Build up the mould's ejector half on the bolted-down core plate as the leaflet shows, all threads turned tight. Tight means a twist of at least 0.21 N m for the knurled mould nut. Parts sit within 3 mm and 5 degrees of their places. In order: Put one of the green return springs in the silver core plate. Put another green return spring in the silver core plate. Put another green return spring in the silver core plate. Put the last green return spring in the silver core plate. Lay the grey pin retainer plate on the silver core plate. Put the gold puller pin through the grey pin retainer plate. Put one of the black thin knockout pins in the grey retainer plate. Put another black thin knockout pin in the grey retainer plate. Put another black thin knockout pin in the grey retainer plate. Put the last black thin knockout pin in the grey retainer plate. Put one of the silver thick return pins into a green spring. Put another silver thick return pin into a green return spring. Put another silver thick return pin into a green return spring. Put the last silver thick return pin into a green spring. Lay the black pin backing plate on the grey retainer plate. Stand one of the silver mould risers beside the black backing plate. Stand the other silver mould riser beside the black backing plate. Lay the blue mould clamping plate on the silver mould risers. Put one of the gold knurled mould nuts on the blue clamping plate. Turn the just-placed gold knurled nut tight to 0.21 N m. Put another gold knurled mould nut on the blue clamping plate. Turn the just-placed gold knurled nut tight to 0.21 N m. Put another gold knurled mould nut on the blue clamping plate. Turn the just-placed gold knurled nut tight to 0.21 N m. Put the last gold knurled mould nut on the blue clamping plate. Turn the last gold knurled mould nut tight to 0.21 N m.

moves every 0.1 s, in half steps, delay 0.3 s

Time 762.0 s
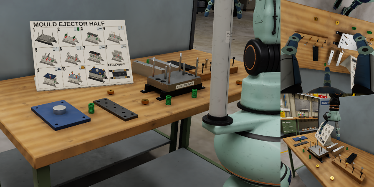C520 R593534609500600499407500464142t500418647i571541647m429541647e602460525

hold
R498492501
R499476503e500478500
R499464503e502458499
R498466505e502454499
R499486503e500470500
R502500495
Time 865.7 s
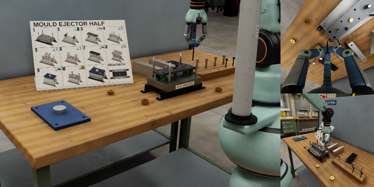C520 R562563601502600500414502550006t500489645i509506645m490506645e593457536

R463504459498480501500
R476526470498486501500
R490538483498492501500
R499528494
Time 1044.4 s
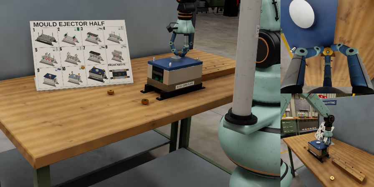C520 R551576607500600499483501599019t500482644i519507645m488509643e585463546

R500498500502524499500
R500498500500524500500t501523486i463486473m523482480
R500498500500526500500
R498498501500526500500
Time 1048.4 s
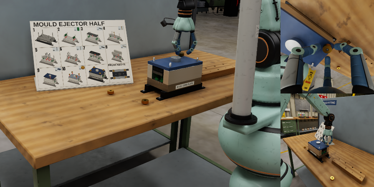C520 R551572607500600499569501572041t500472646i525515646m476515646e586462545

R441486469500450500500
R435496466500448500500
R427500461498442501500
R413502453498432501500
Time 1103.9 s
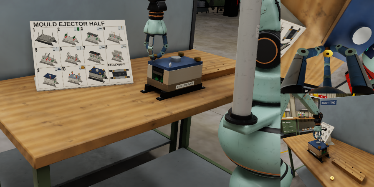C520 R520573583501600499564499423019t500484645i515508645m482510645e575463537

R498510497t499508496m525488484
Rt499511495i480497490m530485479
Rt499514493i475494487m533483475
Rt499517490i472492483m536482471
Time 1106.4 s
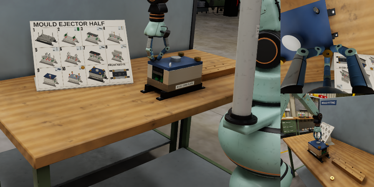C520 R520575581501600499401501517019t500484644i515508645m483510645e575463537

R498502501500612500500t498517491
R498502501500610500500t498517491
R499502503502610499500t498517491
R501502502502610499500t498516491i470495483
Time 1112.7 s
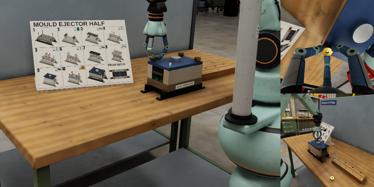C520 R520574582501600499561499421024t500480645i518511645m483510645e575463537

R500500500500508500500t500525484i468482475m530483476
R500498500500550500500m529485477
R500498500500594500500t500523486m529485478
R499498503500614500500i469481475
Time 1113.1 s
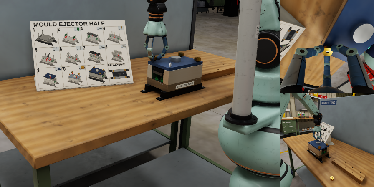C520 R520575582501600499560499420020t500482644i516510645m485507644e574463538

R499498503500618500500
R500498500500618500500
R501498502500618500500
R501498502500616500500
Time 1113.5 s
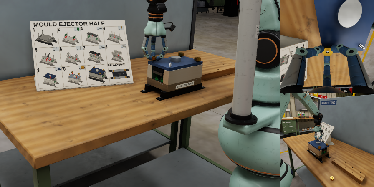C520 R520575582501600499495499400019t500483644i516510645m485507643e574463538

R501498502502618499500
R501498502501618497500
R501498502500620500500
R501498502500618500500
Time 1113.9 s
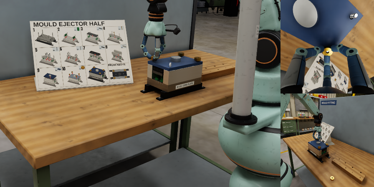C520 R520575582500600499419500441019t500483644i517509645m485507643e574463538

R501498502500616500500m528486479
R500498500500620500500
R500498500502618499500
R500498500502618499500
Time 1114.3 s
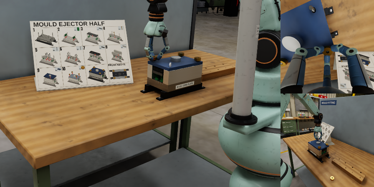C520 R520575583501600499404501526019t500482644i517509645m486507643e574463538

R500498500500616500500
R500498500500616500500
R500498500500618500500
R500498500500620500500
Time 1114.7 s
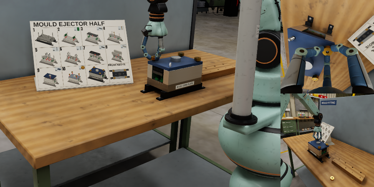C520 R520575582501600499461501592019t500482644i517509645m486507643e575463538

R498498501499620498500
R498498501501616497500
R498498501502618499500
R498498501500616500500
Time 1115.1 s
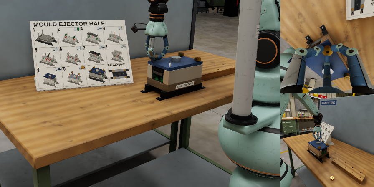C520 R520575582500600499547501588019t500482644i517509645m486507643e575463538

R498498501500620500500
R498498501502620499500
R498498501502608499500
R501498502500566500500
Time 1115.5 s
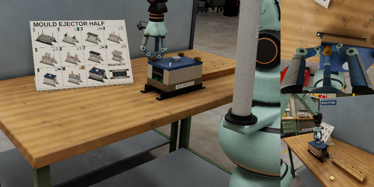C520 R520575582500600498598500518019t500482644i517509644m485507643e575463538

R501498502500524500500
hold
hold
Rt500518490i475485482m522489485
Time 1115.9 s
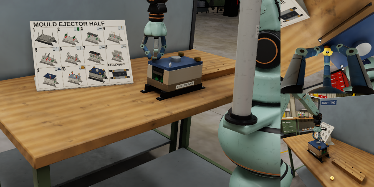C520 R520575582501600499590499456019t500482644i517509644m485507643e575463537

Rt500506497i491495495m508496496
Rt500499500i501500500m499500500
Rt500497500i502501500m498501500
Rt500496500i504502500m497502500
Rt500492501i506504501m493505501
Rt500492502m492506502
Rt500495502
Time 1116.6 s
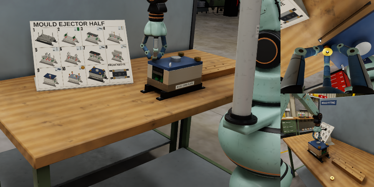C520 R520575582501600499589499455025t500479644i519510645m483509644e575463537

R500500500500490500500t500498501i502502501m497502501
R500500500498450501500
R500500500498406501500t500499500
R500500500500384500500
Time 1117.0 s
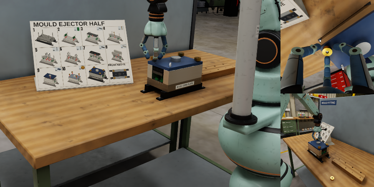C520 R520575582501600499590499456040t500472646i524514646m475514646e575463537

R500500500500382500500i501500500
R503500501500382500500
R503500501500382500500
R501500502498382501500
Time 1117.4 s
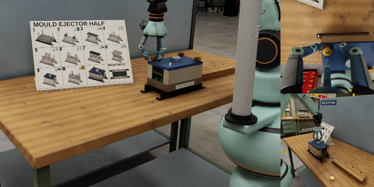C520 R520575582501600499597500524042t500471646i525515646m475514646e575463538

R501500502498382501500
R501500502500384500500
R501500502500384500500
R498500501498384501500
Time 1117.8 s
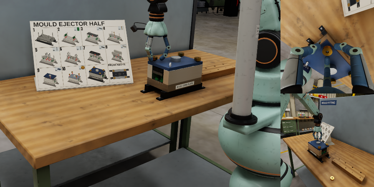C520 R520575582501600499541501591042t500471646i525515646m475514646e575463538

R498500501498380501500
R499500503500382500500
R499500503500382500500
R498500501498384501500
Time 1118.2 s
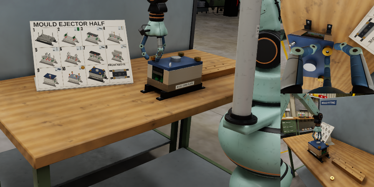C520 R520575582501600499466501594042t500471646i525515646m475514646e575463538

R497500499498384501500
R499500498501382502500
R500500500501382502500
R498500501500380500500
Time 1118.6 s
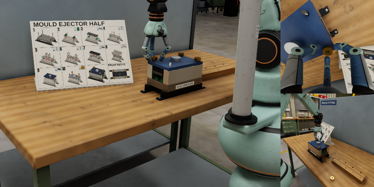C520 R520575583501600498402501521042t500471646i526515646m475514646e574463538

R497500499500382500500
R499500498500384500500
R499500498500382500500
R499500498500384500500
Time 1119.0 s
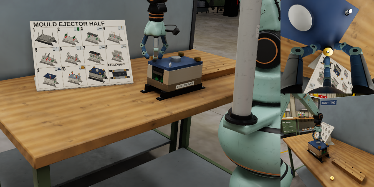C520 R520575583501600499423500437042t500471646i526515646m475514646e574463538

R499500498500382500500
R502500499498382501500
R502500499498390501500
R500500500501434502500
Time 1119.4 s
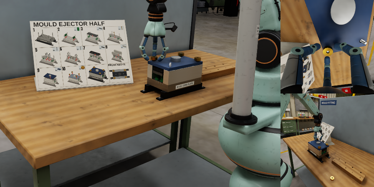C520 R519575582501600499502499400042t500471646i526515646m475514646e574463538

R499500498501476502500
R500500500500496500500
hold
R500500500t500505500i495497500m504498500
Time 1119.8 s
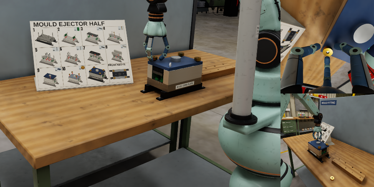C520 R520575582500600499561499421042t500471646i525515646m475514646e574463538

Rt500511500i490494500m509495500
Rt500511500m509495500
Rt500504499i495497498m505497499
Rt500511494i484491491m515491492
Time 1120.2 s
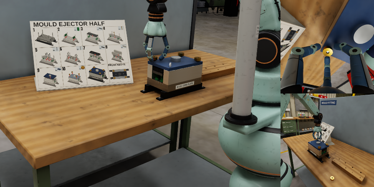C520 R520575582501600499561499421038t500473646i524513647m476514646e574463538

Rt500514492i480488487m518490489
R498498501500508500500t500516492i478487487m520489488
R498498501500550500500t500517491i476486484m521488486
R498498501500594500500t500520489i472484481m525485483
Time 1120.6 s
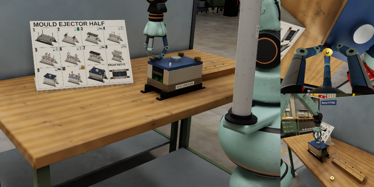C520 R520575582501600499561499421022t500481645i518510646m484509645e574463538

R500498500502614499500t500522487i468483477m527482479
R501498502502618499500t500525484i465482473m529481475
R501498502500620500500m529481476
R501498502500618500500
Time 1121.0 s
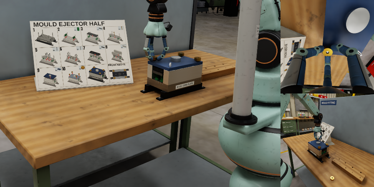C520 R520575582501600499528498404021t500482645i518509645m486510644e574463538

R501496502500618500500t500525485i467481474
R500496500500618500500
R500498500499620498500
R502498499499616498500
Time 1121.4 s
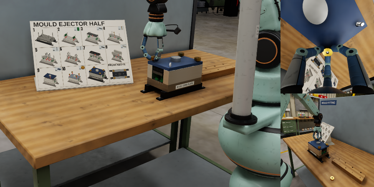C520 R520575582501600499435500424020t500483644i516510645m486510644e574463538

R502496499502616499500
R502496499502618499500
R502498499500618500500
R501498497500620500500i469479474m528480476
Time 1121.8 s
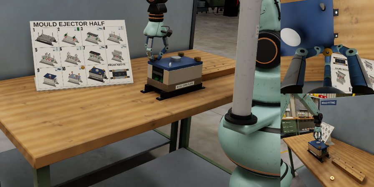C520 R520575582501600499400501505019t500482644i516510645m486510644e574463538

R499496498500618500500
R499498498500618500500
R499498498500616500500
R499496498502618499500
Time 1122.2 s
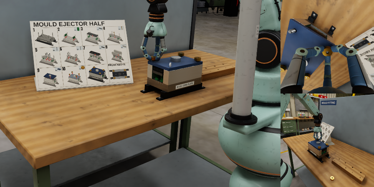C520 R520575582501600499442501581019t500482645i516510645m486509644e574463538

R499498498502618499500
R499498498500616500500
R499496498500620500500
R497498499500620500500
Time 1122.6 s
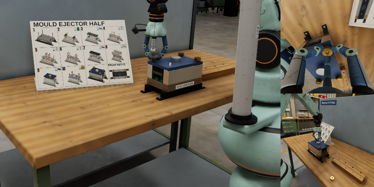C520 R520575582501600499526501596019t500482645i515510645m486509644e574463538

R497498499500620500500
R497496499500616500500
R497498499499616498500i470478475m528479476
R498498501501610497500
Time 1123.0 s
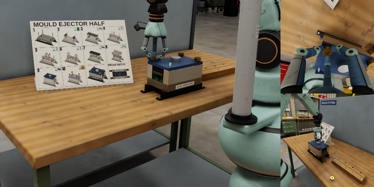C520 R520575582501600499592500539019t500482645i516510645m486509644e574463538

R498498501502570499500
R498498501500524500500
hold
hold
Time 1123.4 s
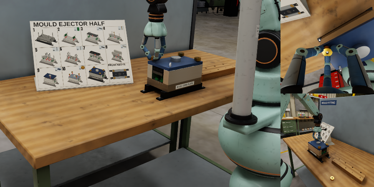C520 R520576582501600499591498459019t500482645i516510645m486509644e574463538

Rt500520489i476483483m522484484
Rt500507497i491493496m508494496
Rt500499500i501500500m499500500
R498498501t500497500i502501500m497501500
Rt500495500i504502500m496502500
Rt500493501i506503500m493503501
Ri507503500m493503501
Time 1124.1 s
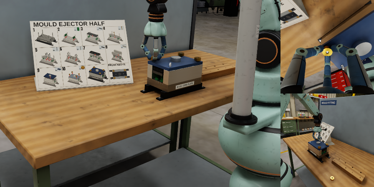C520 R520575582501600499589498455022t500481645i517511646m485510645e574463538

Rt500496501i504502500
R500500500500490500500i502501501m497501501
R502500499500450500500
R501500497501406502500
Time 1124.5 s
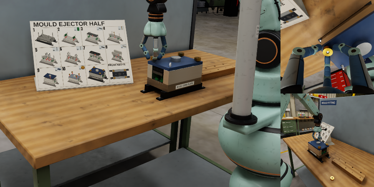C520 R520575582501600499589498455035t500474646i523514646m479513646e574463538

R502500499501388502500t500499500
R503500501500384500500
R501500502498384501500
R500500500498382501500
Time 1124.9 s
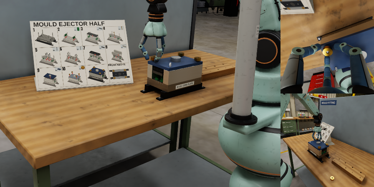C520 R520575582501600499600499492040t500473646i525515647m475514647e574463538

R501500502500382500500
R501500502500382500500
R501500502500380500500
R501500502498380501500
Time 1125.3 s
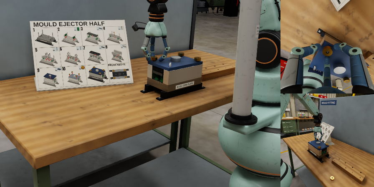C520 R520575582501600499569501572041t500472646i525515647m475514647e575463538

R500500500498384501500
R498500501500384500500
R498500501500382500500
R498500501500384500500
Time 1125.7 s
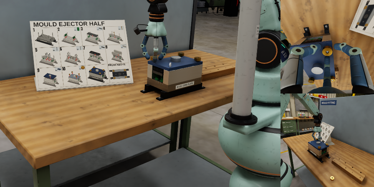C520 R520575582501600499486501599041t500472646i525515647m475514647e575463538

R499500503498382501500
R498500501498382501500
R498500501500380500500
R499500498500382500500
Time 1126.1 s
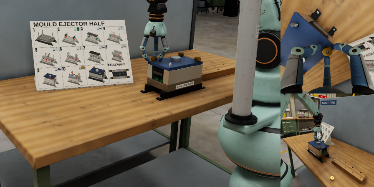C520 R520575582501600499415501552041t500472646i525515647m475514647e574463538

R499500498500382500500
R499500498501382502500
R497498499498382501500
R500498500500384500500
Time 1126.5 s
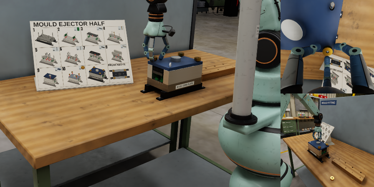C520 R520575582501600499406501465041t500472646i525515647m475514647e574463538

R500500500500382500500
R499500498500384500500
R499500498498382501500
R501500497498392501500
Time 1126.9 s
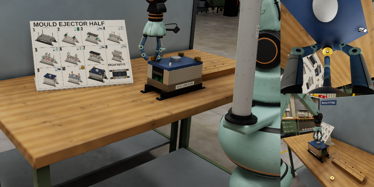C520 R520575582501600499469499405041t500472646i525515647m475514647e574463538

R502500499500434500500
R500500500501476502500
hold
hold
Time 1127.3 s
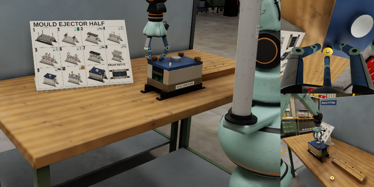C520 R519575582501600498552498415041t500472646i525515647m475514647e574463538

Rt500505501i494497500m505497500
Rt500504500i496497499m504498499
Rt500512496i483490493m516491493
Rt500505500i495497500m504498500
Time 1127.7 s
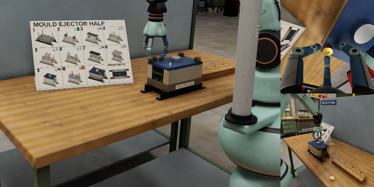C520 R519575582500600499561499421040t500472646i525515647m476514647e574463538

Ri502501501
Rt500503499i493496497m504498499
Rt500514492i479488487m519489489
Rt500516491i476486485m521488487
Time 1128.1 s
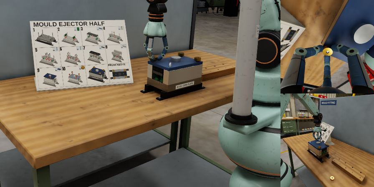C520 R520575582500600499561499421024t500480646i518511646m483509645e574463538

R500500500500508500500i476487485
R500498500500550500500t500516491i475486484m521489486
R499498503499596498500m521490486
R499498503501614497500t500518490i474485482m523489485
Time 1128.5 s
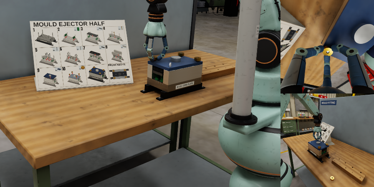C520 R519575582500600499561499420020t500482645i517510645m485507644e574463538

R499498503502618499500t500520488i471483478m526488481
R499498503500618500500t500523486i468481474m529486478
R499498503500618500500t500524485i466480473m530485477
R499498503502616499500
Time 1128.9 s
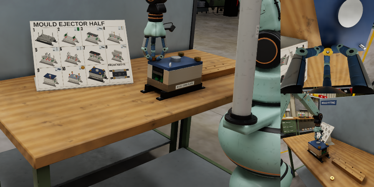C520 R519575582501600499495499400020t500482644i517510645m485507644e574463538

R501498502502616499500m529486478
R502498503500620500500
R502498503500618500500
R501498502502618499500
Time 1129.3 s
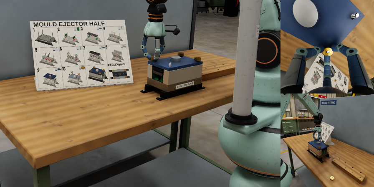C520 R520576583501600499419500441019t500483644i518509645m486507644e574463538

R501498502502620499500
R501498502500618500500
R501498502500620500500
R501498502502620499500
